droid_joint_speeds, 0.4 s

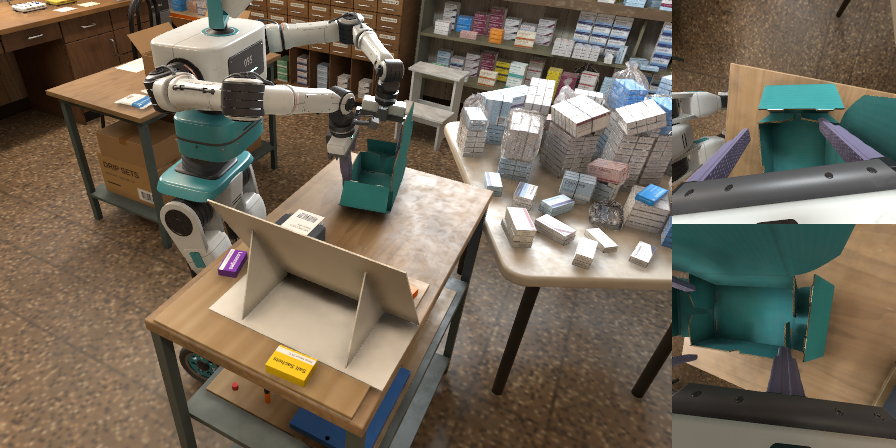R joints 105 26 -111 99 -78 62 -112, 464 -50 83, 6 20 -98, 0 -98 -20, 0. L joints 98 29 -103 84 -77 85 -27, 491 150 87, -10 0 -99, 98 17 -10, 127. Torso joints 385. Base. Camera 819 -1245 811, -25 78 -58, 94 33 3

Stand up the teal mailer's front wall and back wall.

[0.00, -0.01, 0.00, -0.01, 0.00, 0.00, 0.00, 1.00, 0.02, 0.11, -0.03, 0.24, -0.16, -0.16, 0.09, 0.00, -0.001, 0.000, 0.000, 0.000]
